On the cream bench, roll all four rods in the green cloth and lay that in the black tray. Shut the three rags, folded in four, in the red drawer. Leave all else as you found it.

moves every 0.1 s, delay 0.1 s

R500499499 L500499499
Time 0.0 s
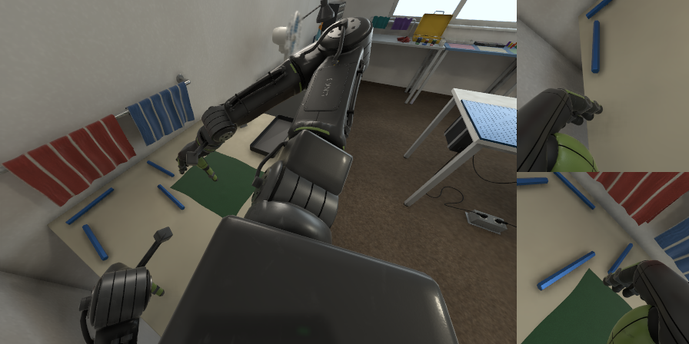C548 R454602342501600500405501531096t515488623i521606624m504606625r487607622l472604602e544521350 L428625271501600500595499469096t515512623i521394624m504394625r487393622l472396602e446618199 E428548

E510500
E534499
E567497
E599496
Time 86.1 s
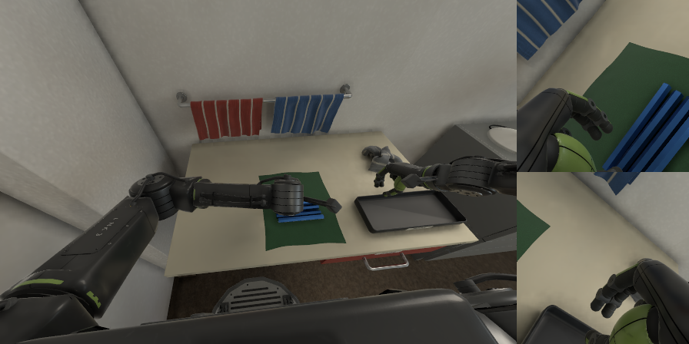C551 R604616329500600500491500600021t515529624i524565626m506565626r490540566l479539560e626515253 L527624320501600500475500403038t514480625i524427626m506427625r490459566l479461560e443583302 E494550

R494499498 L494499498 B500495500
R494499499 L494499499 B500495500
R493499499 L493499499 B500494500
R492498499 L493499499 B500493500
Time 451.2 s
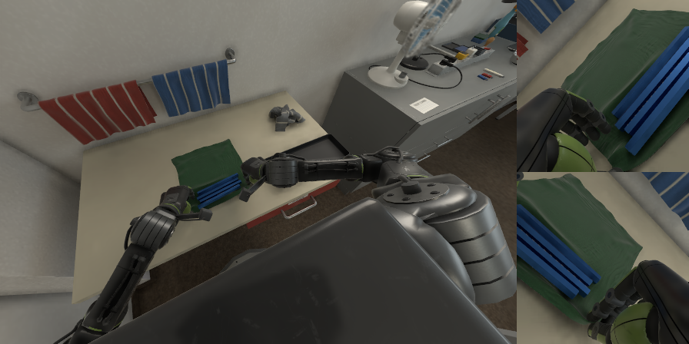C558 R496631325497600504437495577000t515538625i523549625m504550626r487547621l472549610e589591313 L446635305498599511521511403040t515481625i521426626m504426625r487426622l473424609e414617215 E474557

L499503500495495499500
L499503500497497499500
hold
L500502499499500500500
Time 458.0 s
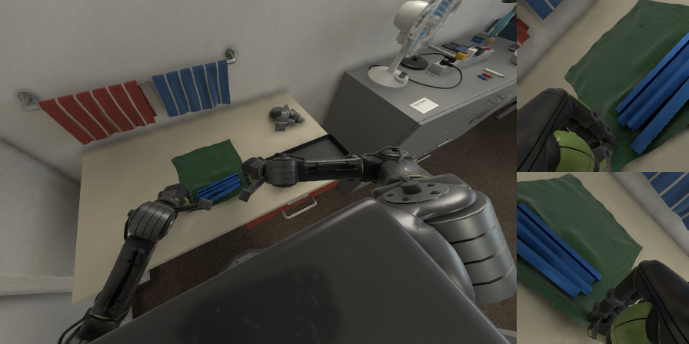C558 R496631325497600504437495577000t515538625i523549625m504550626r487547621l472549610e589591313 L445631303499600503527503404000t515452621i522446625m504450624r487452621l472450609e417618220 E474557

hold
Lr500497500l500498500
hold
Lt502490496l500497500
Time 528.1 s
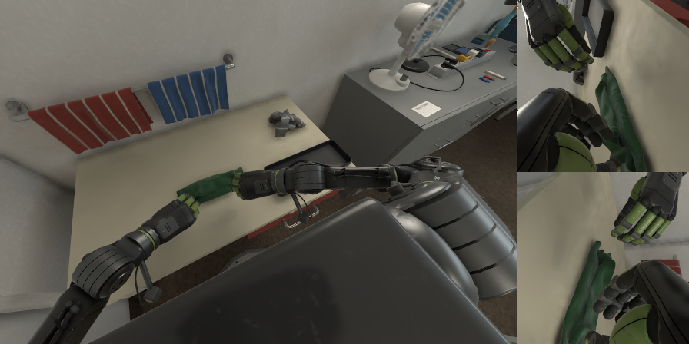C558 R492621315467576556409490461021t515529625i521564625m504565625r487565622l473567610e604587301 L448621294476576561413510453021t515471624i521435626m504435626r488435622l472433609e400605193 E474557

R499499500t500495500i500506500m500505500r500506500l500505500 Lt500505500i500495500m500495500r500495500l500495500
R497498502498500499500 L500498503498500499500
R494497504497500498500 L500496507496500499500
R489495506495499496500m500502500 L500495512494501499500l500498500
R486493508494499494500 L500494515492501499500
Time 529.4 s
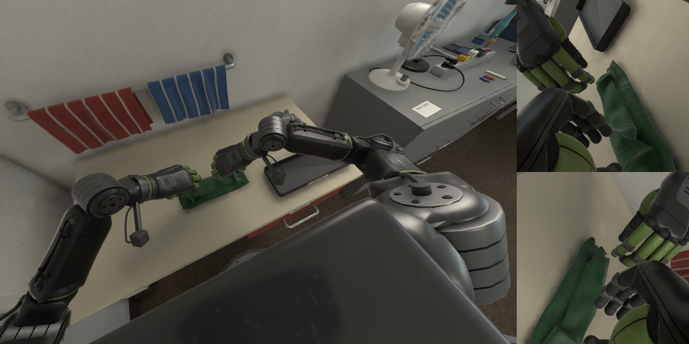C558 R479617325485594531409499459031t515524625i521570625m504570625r487571622l473572610e580588321 L447617310485594531412501453031t515476624i521430626m504430626r487430622l472428609e398604229 E474557

R491500516490500495500 L492501517489500494500
R492502516489500495500 L491501517490500494500
R492503517489501495500 L491502516490500495500
R493504518490501495500 L491504517490500495500
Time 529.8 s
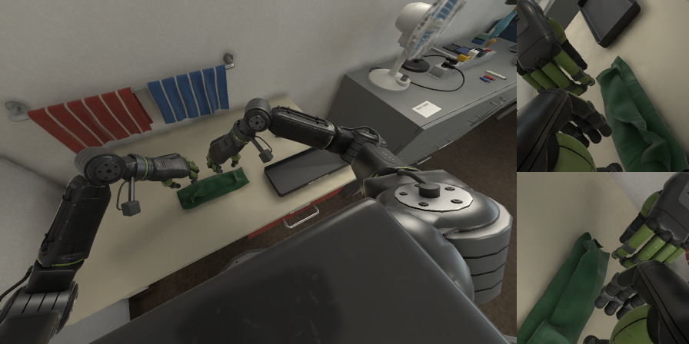C558 R475618332494599515409500459031t515524625i521570625m504570625r487571622l473572610e570587326 L444618317493599514412500453031t515476624i521430626m504430626r487430622l472428609e399601239 E474557

R493506518490500496500 L491507517490500495500
R492509517490500496500 L491509516490500495500
R493513514492500496500 L493513514492500496500
R494516511494500497500 L494516511494499497500
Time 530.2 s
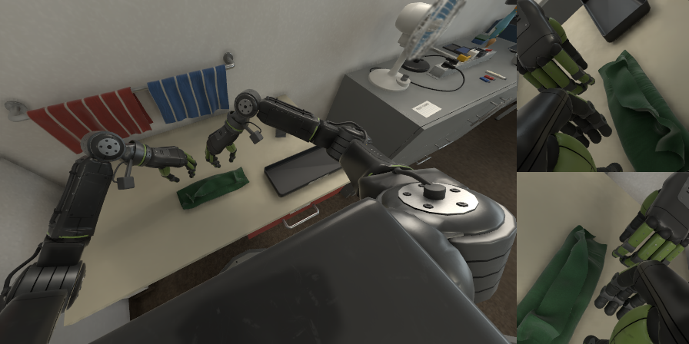C558 R472621339501600498409500459031t515524625i521570625m504570625r487571622l473572610e561586328 L440621324501600498411500454031t515476624i521430626m504430626r487430622l472428609e401598248 E474557

R497517505496500498500 L497517505497499498500
R500516500 L500515500499500499500
R502513497 L501512497
R502508497 L501508497
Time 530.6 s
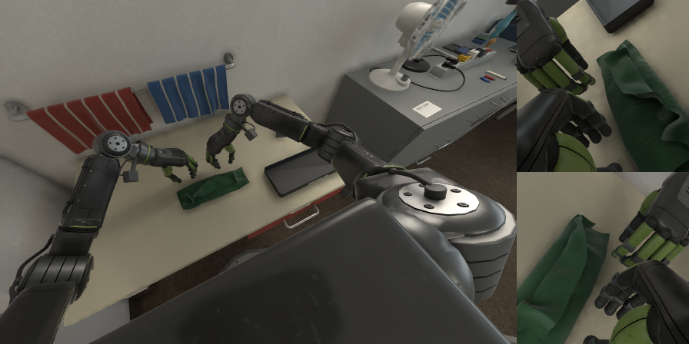C558 R471629342504600492409500459031t515524625i521570625m504570625r487571622l473572610e557588328 L439629327504600492412500453031t515476624i521430626m504430626r487430622l472428609e404598250 E474557

R501503498
hold
L500499499
hold
hold
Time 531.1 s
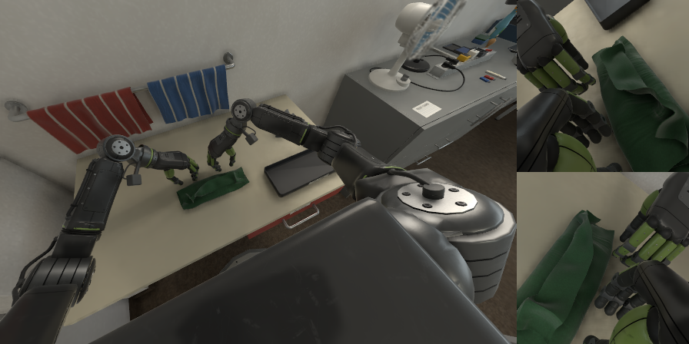C558 R471631342504600492409500459031t515524625i521570625m504570625r487571622l473572610e557589327 L439631326504600492412500453031t515476624i521430626m504430626r487430622l472428609e404599250 E474557

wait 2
L501498499
R501498499
hold
L500499499
hold
R500499498 L501499498
R501499496 L502499497
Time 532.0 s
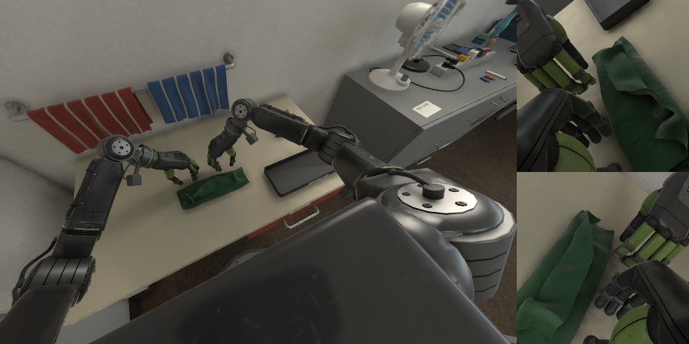C558 R471631342504600492409500459031t515524625i521570625m504570625r487571622l473572610e557589327 L440631326504600492412500453031t515476624i521430626m504430626r487430622l472428609e404599250 E474557

R502500495 L504499497
R503500493 L507499496499500500500
R504499491499500500500 L508499494
R505499490 L509500492
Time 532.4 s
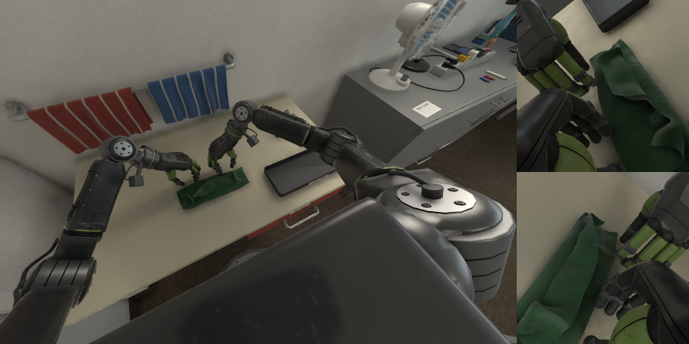C558 R472631339504600492409500459031t515524625i521570625m504570625r487571622l473572610e559590327 L442631325504600491412500453031t515476624i521430626m504430626r487430622l472428609e404599249 E474557

R505499490499500499500 L508500491
R505499489 L508499491
R505499489 L507499491
R505499489 L507499490
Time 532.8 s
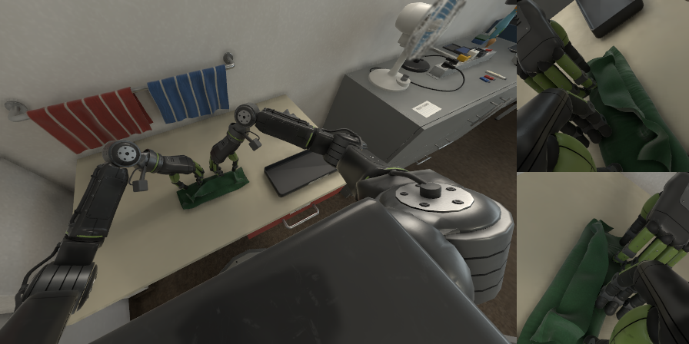C558 R474631335505599491409501459031t515524625i521570625m504570625r487571622l473572610e561590326 L445631321504600491412500453031t515476624i521430626m504430626r487430622l472428609e404601247 E474557

R505498489e509498499 L506499489
R505499489 L505499489
R505499490 L504499489
R505499489 L504499488
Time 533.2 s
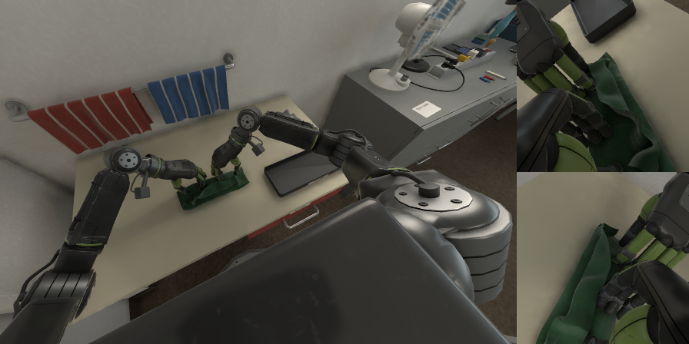C558 R476631331505599491409501459031t515524625i521570625m504570625r487571622l473572610e565590325 L447631317504600491412500453031t515476624i521430626m504430626r487430622l472428609e404603244 E474557

R505498489 L505499488e502505493
R505498489501500501500 L505499489e502506494
R505499489 L506499489
R505499489502500501500 L505498489501500501500
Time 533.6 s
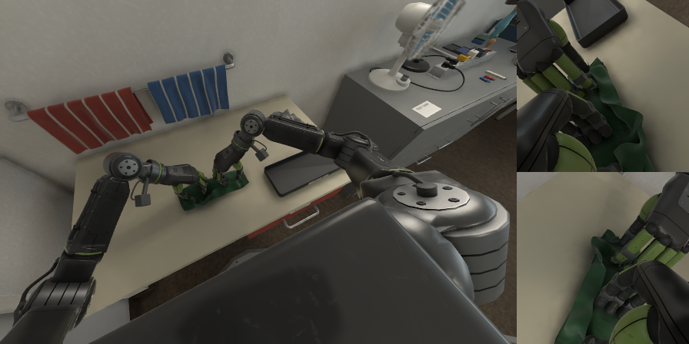C558 R478630326504600491409500459031t515524625i521570625m504570625r487571622l473572610e568590324 L450631312504600491412500453031t515476624i521430626m504430626r487430622l472428609e404604240 E474557

R505498490502500501500 L505498489502500501500
R505498491502500501500 L505498490503500501500
R503498492 L504498492
R502499494501500501500 L502499494501500501500
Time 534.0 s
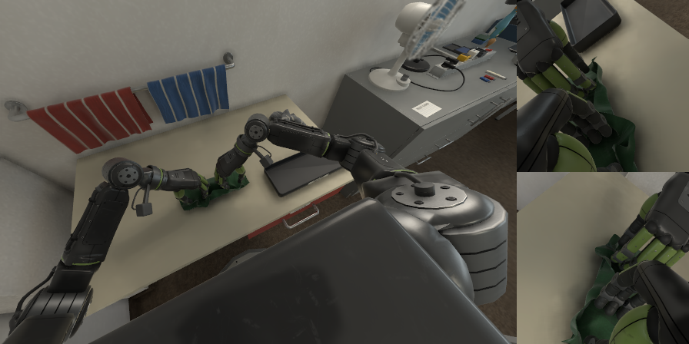C558 R480630323503600494409500459031t515524625i521570625m504570625r487571622l473572610e572591323 L452630308503600495412500453031t515476624i521430626m504430626r487430622l472428609e403606237 E474557

R502499496 L501500496
R501499498501500500500
hold
hold
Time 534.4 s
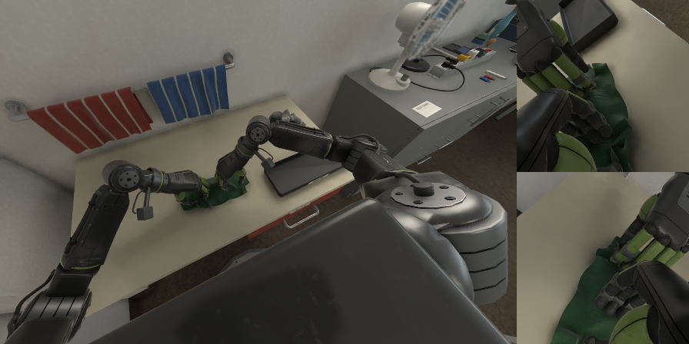C558 R481630321502600495409500459031t515524625i521570625m504570625r487571622l473572610e573591322 L452630307502600495412499453031t515476624i521430626m504430626r487430622l472428609e403606235 E474557

hold
R501498499 L500499497501500500500
R501497498502500501500 L500499495502500500500
R503496497503500501500 L499500492502500501500
R504495496503500501500 L499501490503500502500
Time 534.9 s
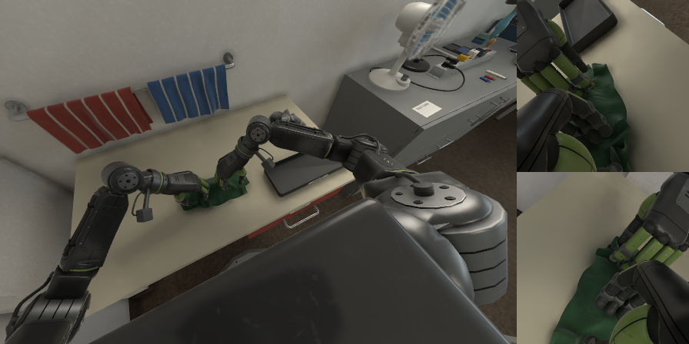C558 R481630321502600497409500459031t515524625i521570625m504570625r487571622l473572610e574591322 L452630306502600496412500453031t515476624i521430626m504430626r487430622l472428609e403606234 E474557

R504494496 L499501488
R505494496501500501500 L498501486502500501500
R506495497501501501500 L498501486
R506494498 L498502487
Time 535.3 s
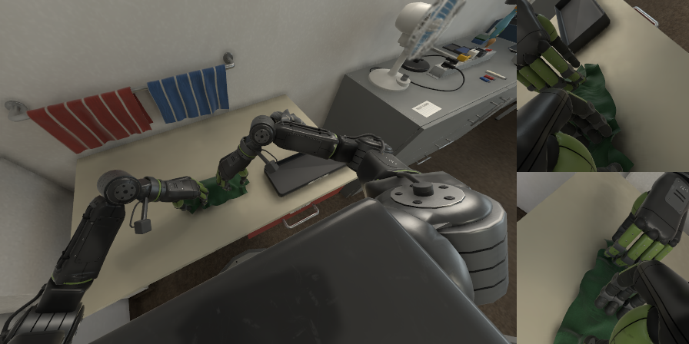C558 R483628320500600500409500459031t515524625i521570625m504570625r487571622l473572610e576590321 L451631302500600500412500453031t515476624i521430626m504430626r487430622l472428609e401607228 E474557

R507494498500501500500 L499502487500499500500
R507495498500501500500 L499502486500498500500
R506495499500502500500 L498501486500498500500
R506495499500502500500 L497500486500498500500
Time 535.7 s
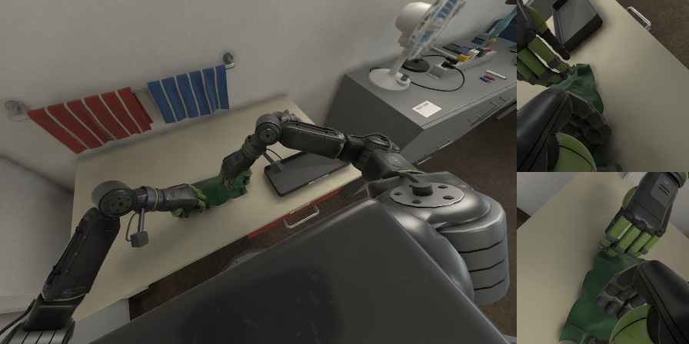C558 R486626320500600500408500461031t515524625i521570625m504570625r487571622l473572610e580589321 L450632296500600500413500451031t515476624i521430626m504430626r487430622l472428609e399607222 E474557

R507495498500502500500 L497496488500498500500
R507495498500502501500 L497493489500497500500
R508495499499503502500 L497490492500497500500
R508495499499503502500 L496489494500496500500
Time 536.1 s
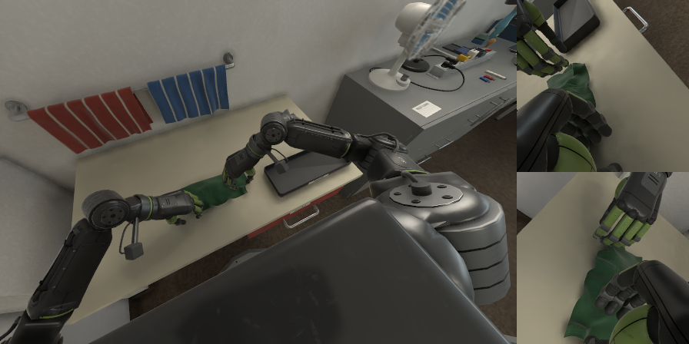C558 R488624319499600500407499464031t515524625i521570625m504570625r487571622l473572610e583587320 L449631291500600500414500448031t515476624i521430626m504430626r487430622l472428609e398606217 E474557

R507496498499503502500 L496488495501496499500
R507495498499504503500 L495488496501495498500
R508495499499505503500 L494487499501495497500
R508495498499505502500 L494487501502495497500
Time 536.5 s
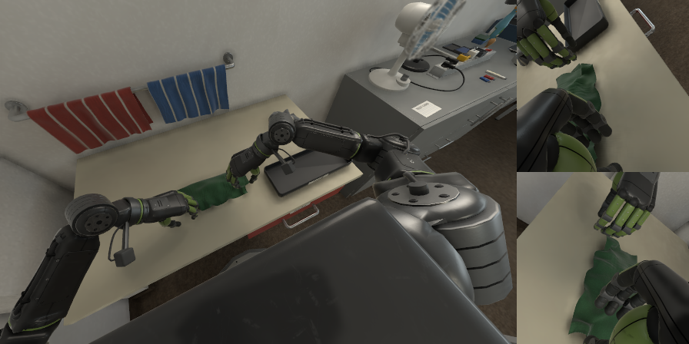C558 R491622319495600499405495469031t515524625i521570625m504570625r487571622l473572610e589585318 L447626289501600501418502443031t515476624i521430626m504430626r487430622l472428609e396604214 E474557

R506496499500505502500 L494489502503495497500
R505497499500505502500 L494492503502496497500
R503497499500504501500 L496495503501497498500
R502498500500503500500 L498496502501498499500
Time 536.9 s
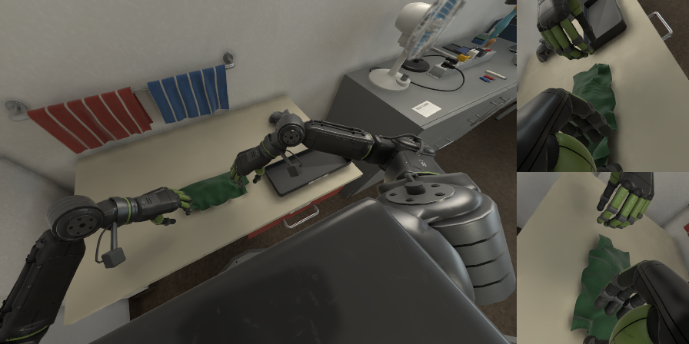C558 R494621319492600498403492477031t515524625i521570625m504570625r487571622l473572610e594583315 L444622291506600505423507437031t515476624i521430626m504430626r487430622l472428609e394603212 E474557

L499497501
hold
R500499499
hold
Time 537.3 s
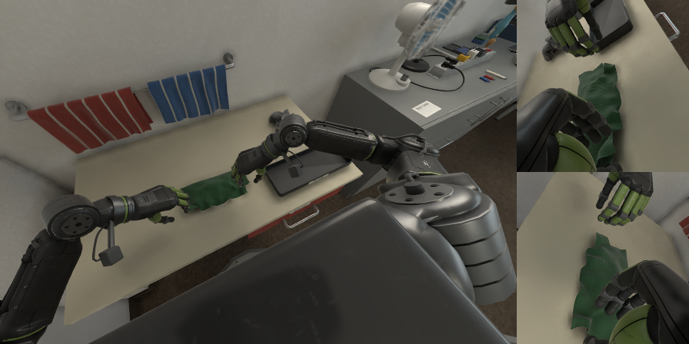C558 R494620319492600498403492479031t515524625i521570625m504570625r487571622l473572610e595583315 L444621292507600505424509436031t515476624i521430626m504430626r487430622l472428609e394603212 E474557

hold
R498499500 L501499501
R496499501500499500500 L502499503500501500500
R494500502500498499500 L502500506500502500500
R492500502500497499500 L503500508500503501500
R491501503500496499500 L504500510500503501500
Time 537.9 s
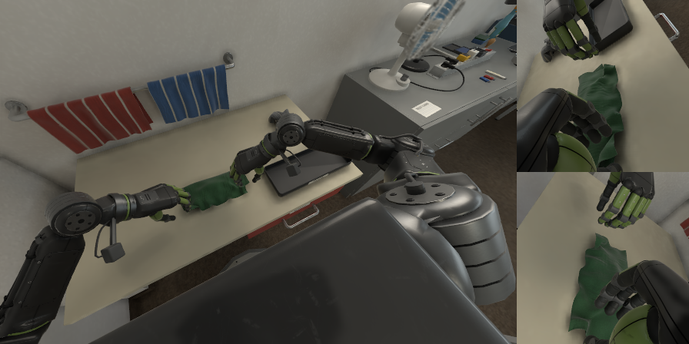C558 R493621320492600498403492478031t515524625i521570625m504570625r487571622l473572610e592584316 L444621293507600505423509437031t515476624i521430626m504430626r487430622l472428609e395603214 E474557

R490502503501496499500 L505500511499503501500
R489503503501496498500 L505501511499503501500
R489503502501495498500 L505501511500503501500
R489504502501495499500 L504502511500503501500
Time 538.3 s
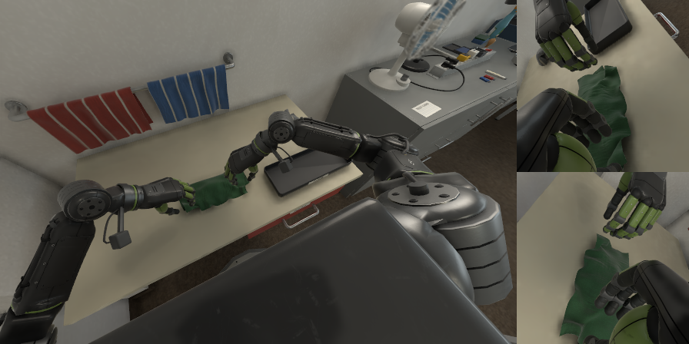C558 R488622321495600498404494472031t515524625i521570625m504570625r487571622l473572610e586586319 L446621298505600504420507441031t515476624i521430626m504430626r487430622l472428609e396604221 E474557

R490505502501496499500 L505502511499504501500
R490506501500496498500 L505503511499504502500
R491506500501496498500 L505504510499504502500
R492507500501496498500 L505505510499504501500
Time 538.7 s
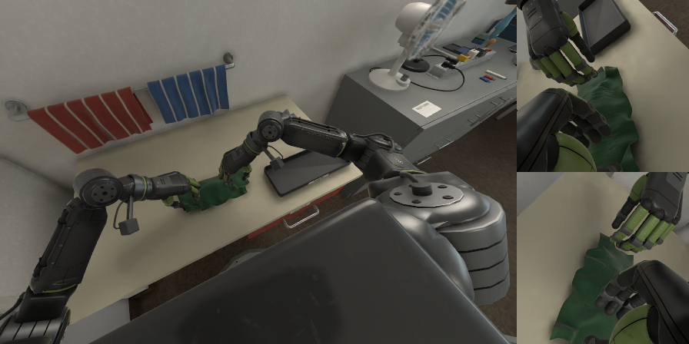C558 R484624322497600499406497465031t515524625i521570625m504570625r487571622l473572610e579589321 L448623303504600502416504445031t515476624i521430626m504430626r487430622l472428609e398604228 E474557

R492508500501496498500 L505506509500504501500
R493509501 L505507508500504502500
R494509502501499500500 L504509506499504502500
R496508504500499500500 L502509506
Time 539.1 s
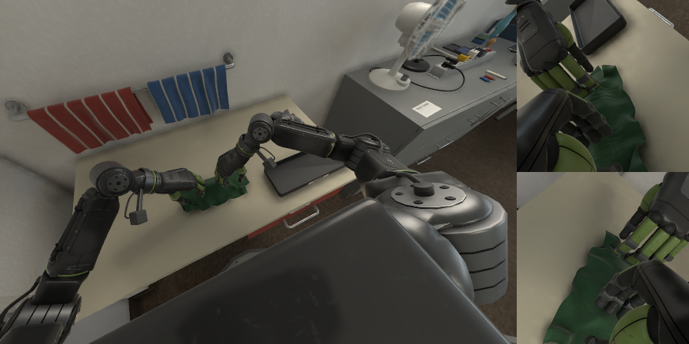C558 R481628323500600500408500460031t515524625i521570625m504570625r487571622l473572610e574590322 L450626307501600501413502451031t515476624i521430626m504430626r487430622l472428609e400605234 E474557

R496507506 L501509506500501501500
R496503508 L499508507
R495500509 L496506508
R495499510 L495503509
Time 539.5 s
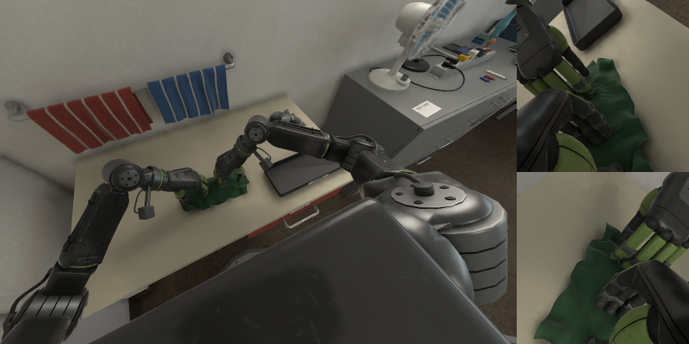C558 R479632326500600500409500459031t515524625i521570625m504570625r487571622l473572610e572591322 L451630311500600500412500453031t515476624i521430626m504430626r487430622l472428609e402605236 E474557

R495499510 L495500511
R495499510 L495499511
R495498510 L494499511
R496497510 L494499510
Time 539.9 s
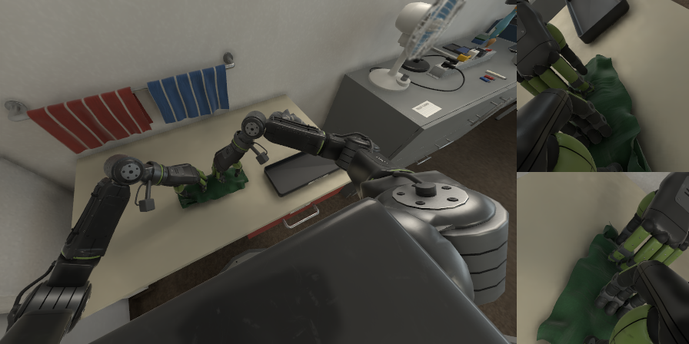C558 R476632331500600500409500459031t515524625i521570625m504570625r487571622l473572610e569591323 L448632315500600500412500453031t515476624i521430626m504430626r487430622l472428609e402604239 E474557

R497495509501501500500 L494497510
R499492506501503500500 L495493507500499500500
R502489503500504500500 L496489503500497500500
R503487502500504500500 L497487500501496500500
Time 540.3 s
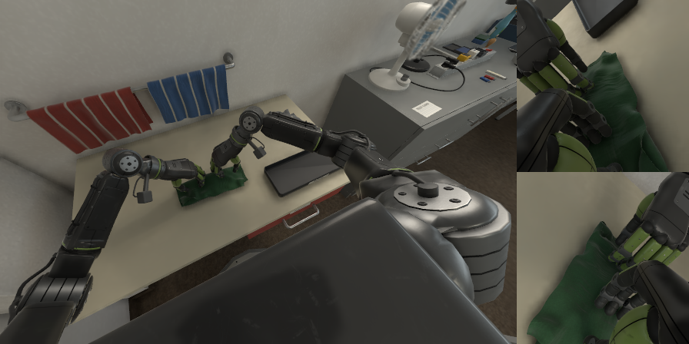C558 R475630334500600500408500461031t515524625i521570625m504570625r487571622l473572610e567590324 L446631320500600500412500452031t515476624i521430626m504430626r487430622l472428609e403602242 E474557

R504487501500505500500 L497486498501495500500
R504488501500506500500 L497486498500493500500
R503488501500507500500 L497487498500492500500
R503489501500508500500 L497488497500492500500
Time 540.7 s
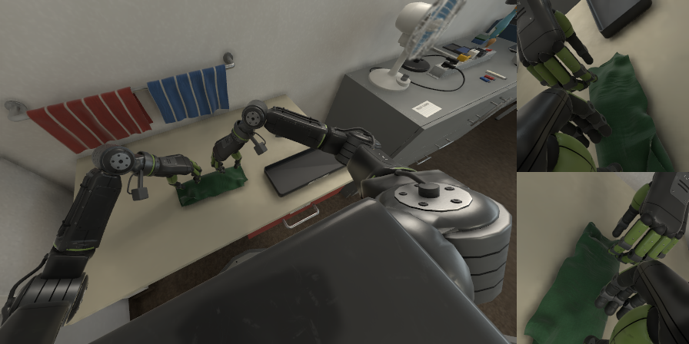C558 R476625336500600500405500468031t515524625i521570625m504570625r487571622l473572610e569588325 L444625320500600500416500445031t515476624i521430626m504430626r487430622l472428609e401601242 E474557

R503491500500508500500 L497490497500492500500
R503494499500506500500 L498493497500494500500e502502497
R502496498500504500500 L499496498500495500500
R501498499
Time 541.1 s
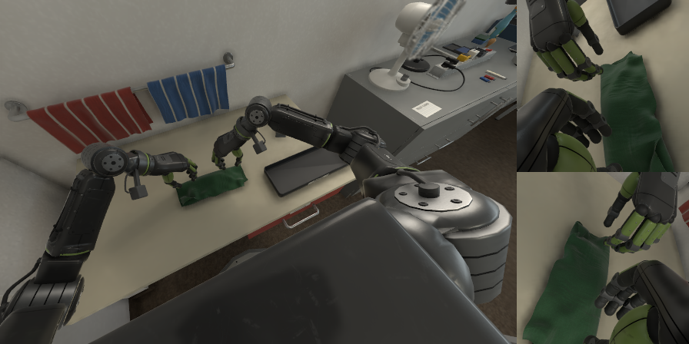C558 R478621336500600500402500479031t515524625i521570625m504570625r487571622l473572610e571587325 L443621319500600500423500436031t515476624i521430626m504430626r487430622l472428609e401602241 E474557

hold
hold
hold
R500498498499503500500t500488500i500511500m500512500r500511500l500512500 L500498498500498499500t500512500i500488500m500489500r500488500l500489500
R500497498499505500500t500476500i500523500m500521500r500522500l500520499 L500498498499496499500t500524500i500477500m500480500r500478500l500481499
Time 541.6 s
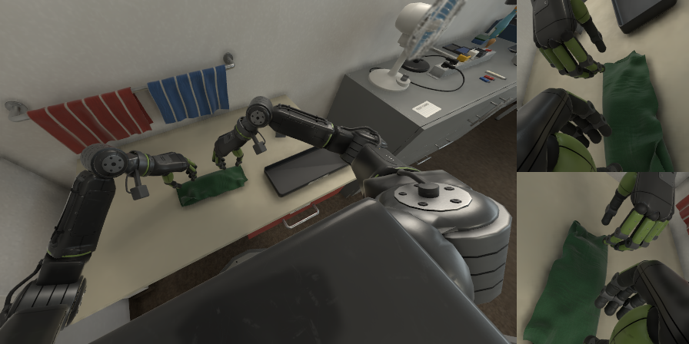C558 R478621336500600500402500481031t515524625i521570625m504570625r487571622l473572610e572587325 L443621319500600500425500434031t515476624i521430626m504430626r487430622l472428609e401602240 E474557

R500497498498507500500t500467498i500529500m500531500r500528501l499526495 L501498498498493498500t500533499i500467499m500469500r500472501l500475495
R499497498497510500500t500474498i500522499r500521500l500517494 L501497498498491497500t500526498i500474498r500478500l501481494
R499497497496513500500m500517499r500513499l500512494 L501497498498489497500i500486498m500483499r500487499l501488495
R499497496495514501500i500507498r500509499 L501497498498487496500t500506499r500491499
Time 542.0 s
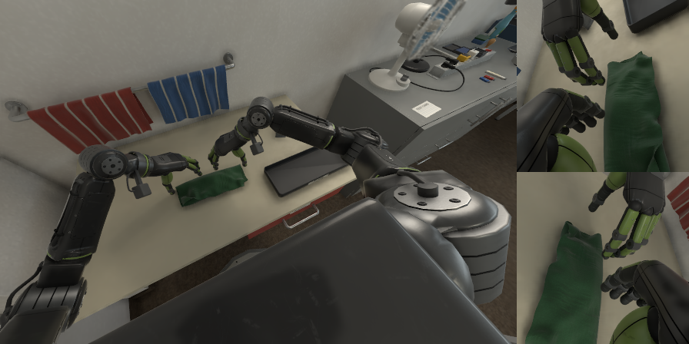C558 R478621335500600496400500492091t515493624i521599626m504599626r487598623l472597606e573588324 L443620319503600498431501427092t515507624i521397625m504401626r487402623l472403606e401603239 E474557

R499497496495515501500m500504500r500506499 L501496498498486496500l499497498
R499497496495515501500i500503500l499504498 L501497498498486496500l499498499
R499497497496515501500 L502498498499487496500
R499498497496515501500 L501498499499486497500
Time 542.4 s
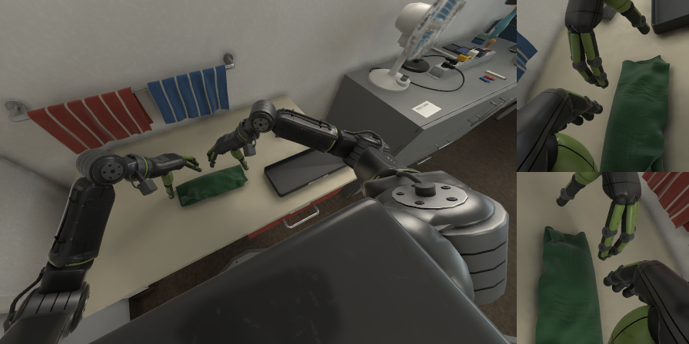C558 R477620334497599489401499514096t515488623i521606624m504607625r487607622l473602603e574589323 L444619318509599496448501415096t515513623i521394624m504394625r487393622l472398604e402605237 E474557

R499498497497515501500 L501498499499486497500
R499498496497515502500 L501499498499486496500
R498499496497515502500e502504497 L502499498499487496500
R498500497498515502500 L502499499499487497500
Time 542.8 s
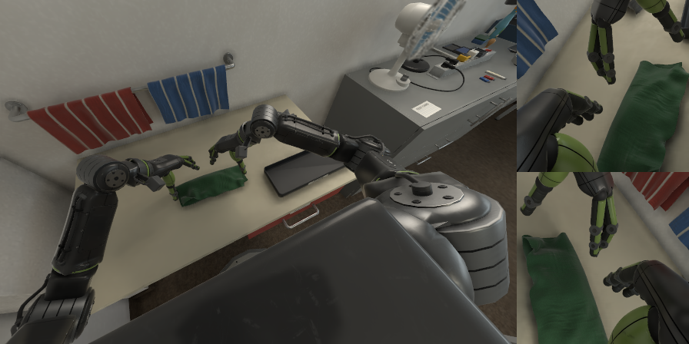C558 R476619333492599485407498537096t515488623i521606624m504607625r487607622l472604602e575591321 L445619318516599497467502406096t515513623i521394624m504394625r487393622l472396602e405608235 E474557

R499500497498515502500 L502500499500486497500
R499500496498515502500 L501500499500486497500
R498500496498515503500 L501500498500486497500
R498501496498515503500 L502501499500486496500
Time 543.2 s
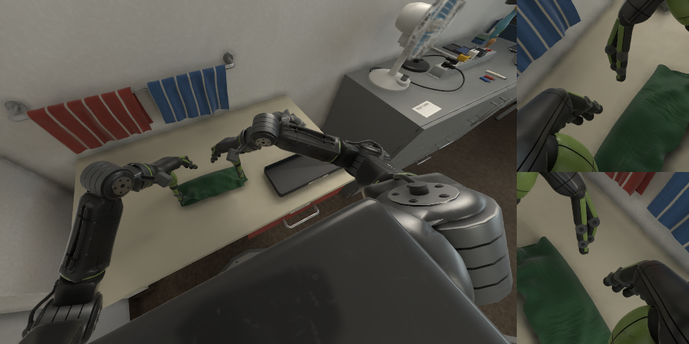C558 R475619332486598484418497557096t515488623i521606624m504607625r487607622l472604602e575594319 L445619318521598500488502401096t515512623i521394624m504394625r487393622l472396602e408610233 E474557

R499501497498515502500 L503502499501487496500
R499502497498515502500 L503502499501487497500
R498502497498514502500 L502502499501488497500
R499501497498512502500 L502502500501489498500
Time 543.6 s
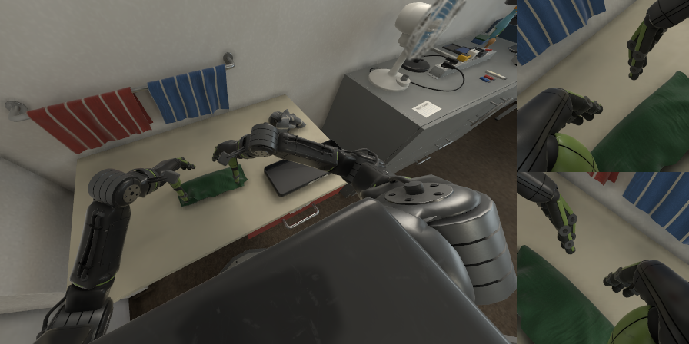C558 R474620331478597485434496575096t515488623i521606624m504607625r487607622l472605602e574599315 L446620318526596505509503400096t515512623i521394624m504394625r487393622l472396602e412614231 E474557

R499501497499508502500 L501501500501492499500
R499501498500506501500 L502500499501495499500
L501500499500497499500
hold
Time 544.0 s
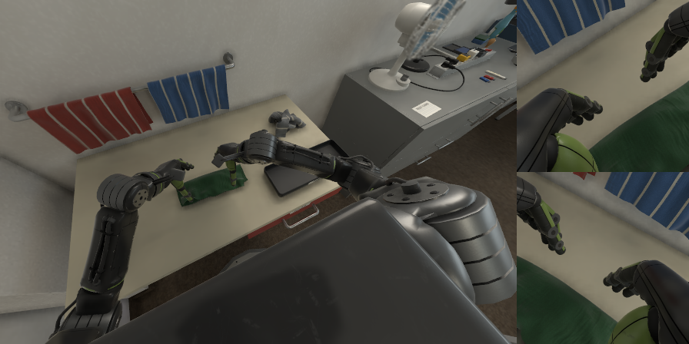C558 R473621330474596487445496584096t515488623i521606624m504607625r487607622l472605602e572602313 L447621318528596510522504402096t515512623i521394624m504394625r487393622l472396602e416616229 E474557

hold
hold
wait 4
R500499499
R499499499 L499499499 B500499500
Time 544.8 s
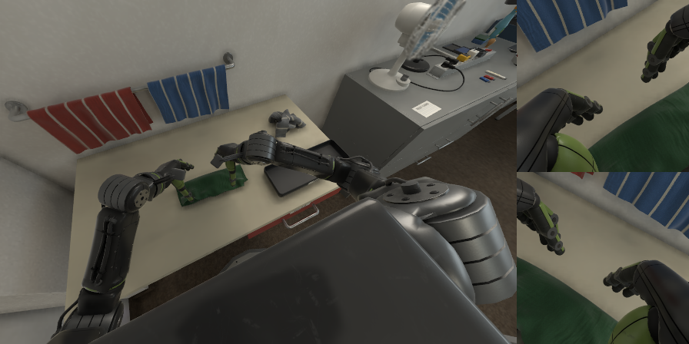C558 R473621330474596487446496584096t515488623i521606624m504607625r487607622l472605602e572602313 L447621318528596510523503403096t515512623i521394624m504394625r487393622l472396602e416616229 E474557

R497499498 L497499499 B499497500
R496499499 L496499499 B498496500
R496499499 L496499498 B498495500
R494499498 L494499498 B498494500
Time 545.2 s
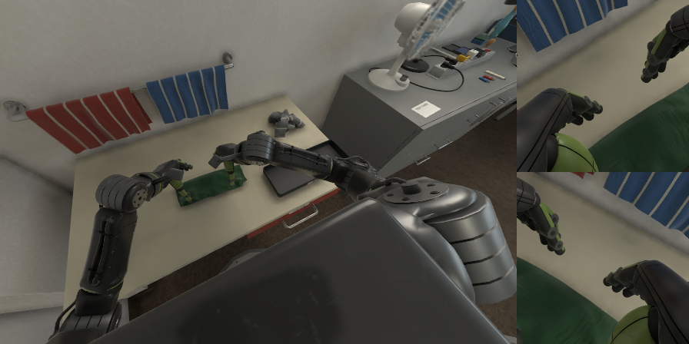C558 R472621330474596487446496584096t515488623i521606624m504607625r487607622l472605602e570603313 L446621318528596510523503403096t515512623i521394624m504394625r487393622l472396602e415616229 E474557

R493499498 L493499499 B498493500
R492499499 L492499499 B497492500
R491499499 L491498498 B497491500
R490499498 L490499498 B496490500
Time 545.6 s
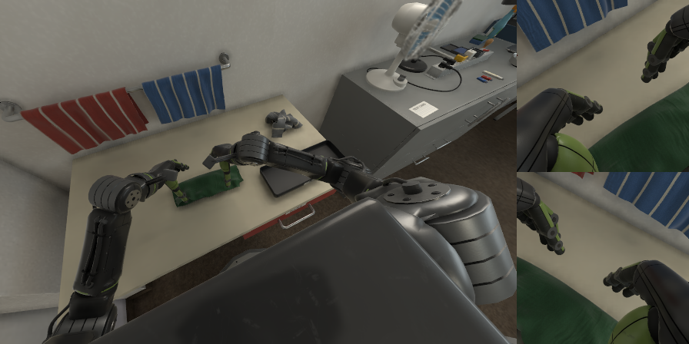C558 R469621330474596487446496584096t515488623i521606624m504607625r487607622l472605602e567604313 L442621318528596510523503403096t515512623i521394624m504394625r487393622l472396602e413616228 E474557

R489499498 L489499498 B496489499
R488499497 L488499497 B496489499
R488499498 L488499498 B496488500
R487499498 L487499498 B495487500
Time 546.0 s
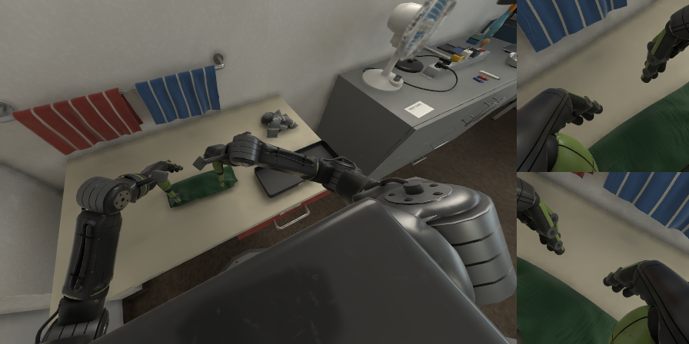C558 R463621329474596487446496584096t515488623i521606624m504607625r487607622l472605602e561605313 L437621317528596510522503403096t515512623i521394624m504394625r487393622l472396602e410614226 E474557

R486499498 L486498498 B495486500
R486498497 L486499497 B495486500
R486499497 L485499498 B495486500
R485499498 L484499498 B495485500
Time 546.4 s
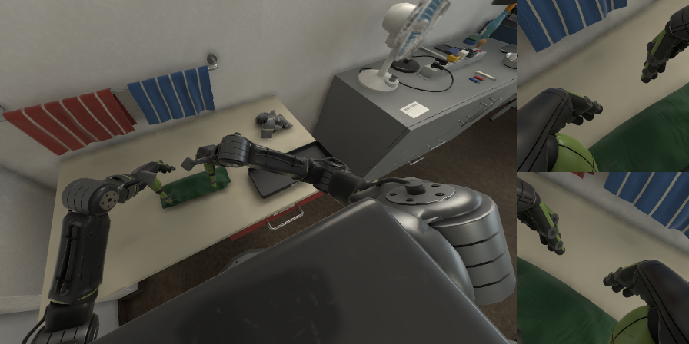C558 R457621328474596487446496584096t515488623i521606624m504607625r487607622l472605602e554605314 L431621317528596510522503403096t515512623i521394624m504394625r487393622l472396602e407613223 E474557

R484499498 L484498498 B494484500
R484499498e485498502 L485499497 B494484499
R485499497 L485499497 B494485499
R484498497 L485499497 B495485500
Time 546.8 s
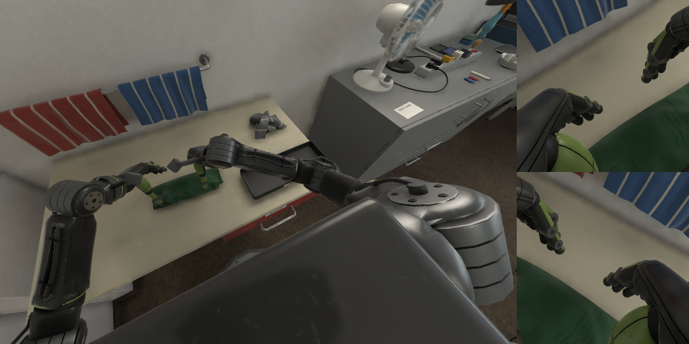C558 R450621327474596487446496584096t515488623i521606624m504607625r487607622l472605602e547606314 L424621316528596510523503403096t515512623i521394624m504394625r487393622l472396602e404611221 E474557

R484499497 L483499497 B494484500
R484499498 L484499498 B494484500
R485499498 L485498498 B494484500
R485498498 L485498498 B495485500
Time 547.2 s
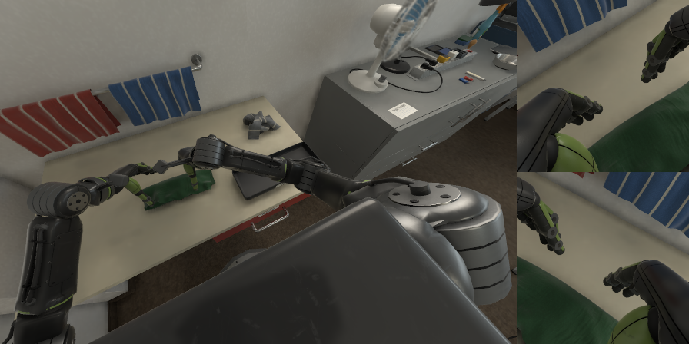C558 R443621327474596487446496584096t515488623i521606624m504607625r487607622l472605602e540605314 L416621315528595510522503403096t515512623i521394624m504394625r487393622l472396602e401609219 E474557

R485499498 L485499498 B495485500
R485499498 L485499498 B495485499
R486499498 L486499497 B495486499
R488498497 L487498498 B495487500
